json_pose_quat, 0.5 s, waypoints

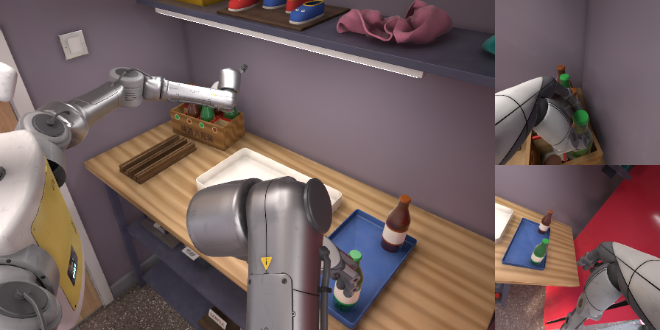R 482 -276 1215, 0 0 -100, 100 0 0, 104, tips 9 -10 133, 25 112 135, 7 113 135, -11 113 131. L 681 732 1030, 47 35 -81, 58 -82 -1, 40, tips 14 -23 134, 26 -79 136, 7 -79 135, -11 -44 70. Base. Camera 302 -557 1694, 26 76 -60, 94 -34 -2
{"right": {"position": [0.482, -0.276, 1.215], "rotation": [0.001, -0.707, -0.707, 0.001], "gripper": 0.104, "thumb": [0.009, -0.010, 0.133], "index": [0.025, 0.112, 0.135], "middle": [0.007, 0.113, 0.135], "ring": [-0.011, 0.113, 0.131]}, "left": {"position": [0.681, 0.732, 1.030], "rotation": [0.099, -0.907, -0.287, -0.291], "gripper": 0.040, "thumb": [0.014, -0.023, 0.134], "index": [0.026, -0.079, 0.136], "middle": [0.007, -0.079, 0.135], "ring": [-0.011, -0.044, 0.070]}, "base": [0.000, 0.000, 0.000]}

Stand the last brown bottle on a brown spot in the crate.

{"right": {"position": [0.482, -0.277, 1.215]}, "left": {"position": [0.703, 0.661, 1.074], "rotation": [0.081, -0.923, -0.233, -0.296], "middle": [0.006, -0.079, 0.135], "ring": [-0.011, -0.044, 0.071]}}
